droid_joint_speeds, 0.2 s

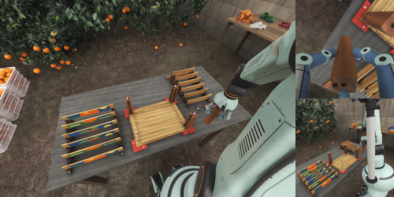R joints 46 5 129 8 40 -58, 233 -251 193, 0 -1 -100, 99 10 0, 34, tips 0 -26 147, 21 13 147, -22 13 146. Torso joints 277. Base. Head -18 52. Camera 44 186 721, 59 -20 -79, -32 -95 0

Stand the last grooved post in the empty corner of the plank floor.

[0.03, -0.53, -0.28, -0.08, 0.78, -0.41, 0.86, 0.000, 0.000, 0.000, 0.006, -0.006, 0.001, 0.000, 0.000, 0.000, 0.000, 0.000, 0.000, 0.00, 0.00, 0.00]
